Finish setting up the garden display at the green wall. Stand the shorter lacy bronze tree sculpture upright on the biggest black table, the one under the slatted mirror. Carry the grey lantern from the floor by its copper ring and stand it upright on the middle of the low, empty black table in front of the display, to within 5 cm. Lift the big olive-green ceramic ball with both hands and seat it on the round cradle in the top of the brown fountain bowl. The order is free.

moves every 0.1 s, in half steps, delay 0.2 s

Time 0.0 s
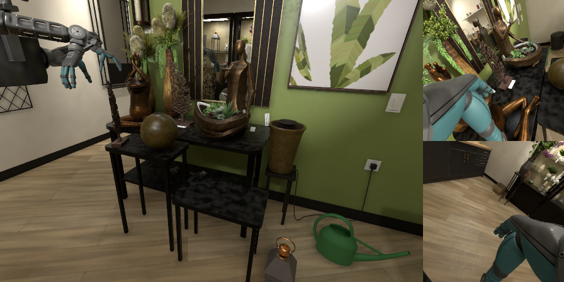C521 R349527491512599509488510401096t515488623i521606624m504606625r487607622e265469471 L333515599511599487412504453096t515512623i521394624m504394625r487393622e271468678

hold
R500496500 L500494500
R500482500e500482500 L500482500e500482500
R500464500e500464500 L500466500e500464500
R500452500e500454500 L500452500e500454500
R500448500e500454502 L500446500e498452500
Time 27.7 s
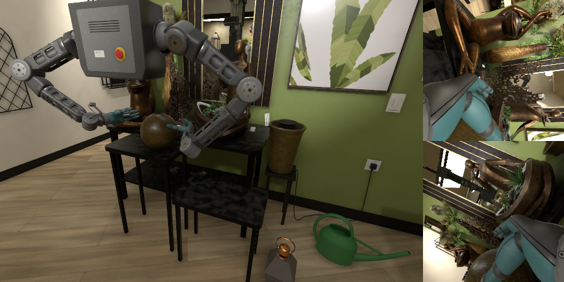C521 R455576502422478558560500580096t515488623i521606624m504606625r487606622e537525453 L391567528594472520508462408096t515512623i521394624m504394625r487393622e282516500

Lt511491503i502492497m500496500r500499500
Lt541466500i505480490m500485497r499492497
Lt556433483i510467477m501465487r495479490
Lt544416465i511469475m502461481r492471484
Lt518433466m502469480r492473481
Lt499461477i504490488m501484485r494479481
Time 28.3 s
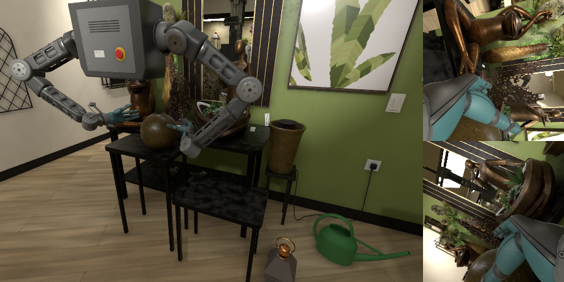C521 R455576502422478558560500580096t515488623i521606624m504606625r487606622e537525453 L391567528594472520508462408085t564469619i528369610m504369619r485379616e282516500

Lt494484490m500491490r497488487
Lt495493496
hold
Rt500497499i500504498m500502499r500501500
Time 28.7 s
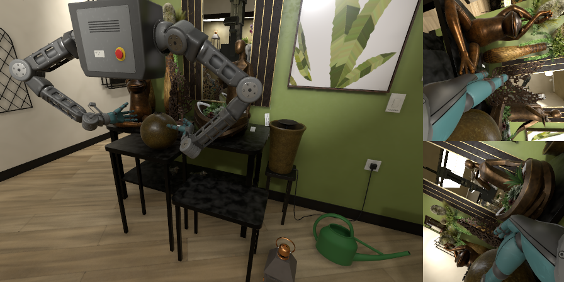C521 R455576502422478558560500580096t515488623i521606624m504606625r487606622e537525453 L391567528594472520508462408050t570414587i534355595m506343598r477353594e282516500

Rt499489495i500513493m500509495r500505498
Rt500482489i500519488m500513491r500510494
Rt501480486i500521486m500519486r500518488
Rt501486488i500515487m500513490r500519486
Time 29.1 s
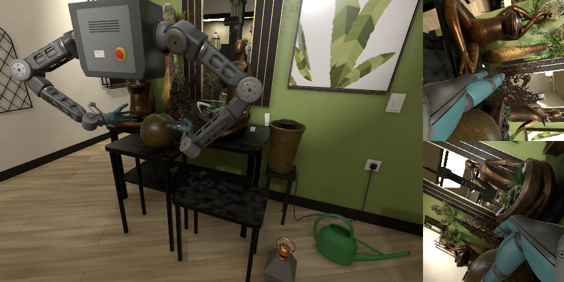C521 R455576502422478558560500580096t515477618i521615620m504613621r487611620e537525453 L391567528594472520508462408049t569413587i534355595m506343598r477352594e282516500

Rt500493493m500512491
Rt497497497r500507493
Rt499499498
R498502500 L502502500i500504504m500506507r500505506
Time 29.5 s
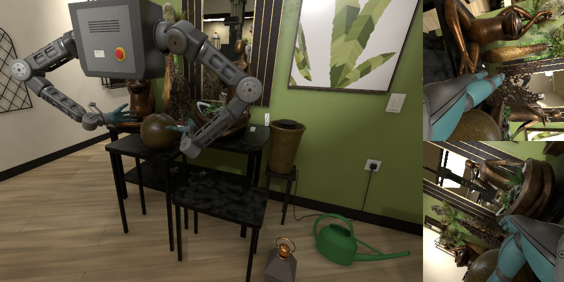C521 R455576502422478558560500580096t515464607i521630608m503630609r487630606e537525453 L391567528594472520508462408049t569413587i534355595m506343598r477352594e282516500

R493514503 L510516502i499510510m500512513r501511512
R489526506 L518534501m500512512r501511511
R485538508 L526546502i499506505m500514512r502512511
R482544509 L530554503i499505503m500506505r501505505
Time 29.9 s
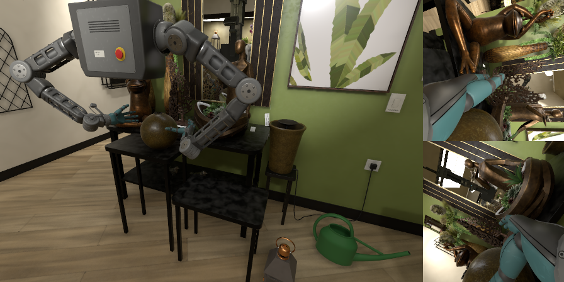C521 R454579503422478558560500580096t515464606i521630607m503631608r487631604e535528454 L393570528594472520508462408038t569413587i533366607m506353609r478362604e284519498

R480548511 L532556503i500499498m500501502r500501501
R480548513 L532556503t499499499i501494494m500505504r500503502
R478544511 L530556505t498498499i500498497m500512508r501509506
R478538513 L530556503t496497498i499505502m500519511r502514509
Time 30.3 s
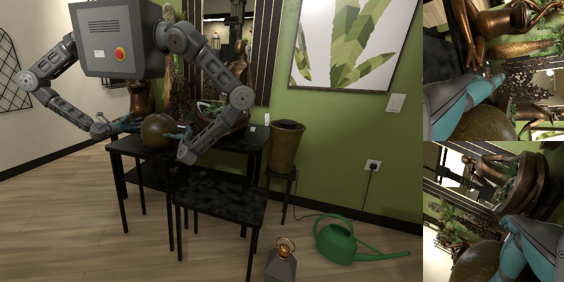C521 R450589505422477558560500580096t515464606i521630607m503631608r487631604e529536457 L399582529594471520508462408033t568412587i532370610m506359614r479367609e292529494

R476526512e475524516 L532554503t495496498i499507504m500518509r502517509
R476516510 L534550501t495496498i500503501m500517507r502515507
R474510510 L533536497t504503501i501497497m500489494r499494496
R474506510 L532522493
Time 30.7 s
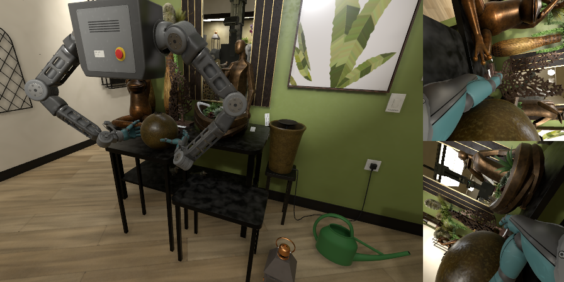C521 R445595508422477558560500580096t515464606i521630607m503631608r487631604e523541460 L406593530594471520509462408014t563408585i531378616m506381626r481385619e301539493

R476502508 L530514489
R483502507 L532508487i501494494m500502501r500502501
R487502506 L528504490i501494494
R487500504 L519500493i499503500
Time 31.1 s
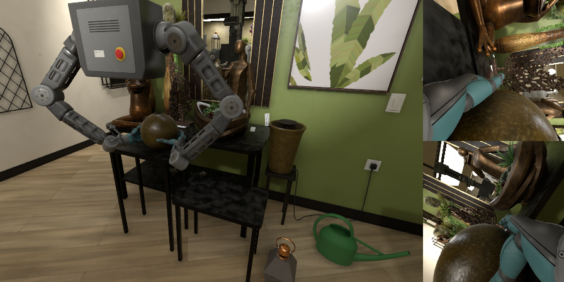C521 R440596509422478558560500580096t515464606i521630607m503631608r487631604e521544461 L413597528594472520509462408026t568412586i531377615m506367619r480375614e307543491

R487500504 L513500494i501491492m500501500r500503502
R487500506 L513500494t498499500i500496496m500506503r501508504
R487500506m500498501 L517500493t496497499i500499499m500513505r502515507
R485500506t500505504i499495503m500496502r500494506 L518498491t494496499i499506504m499515507r502517507
